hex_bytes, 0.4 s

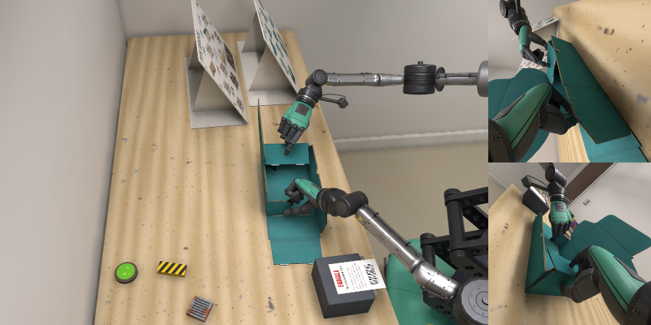R 152 933 936, -33 88 -34, -28 -43 -86, 22, tips 15 24 124, 14 79 125, 7 44 70, -10 41 62, -22 39 56. L 136 964 738, -67 74 -2, 9 6 -99, 0, tips 15 -35 124, 17 -52 125, 6 -45 62, -10 -43 56, -22 -41 51. Base. Camera 1001, 1 73 68, 100 -2 0

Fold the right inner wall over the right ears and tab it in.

7FC8057F3800800800EC5800800800800800800800800800800800800800800800797841688800800800D277EE88E8007E57337FE80080D8608028218537F8803831800800800
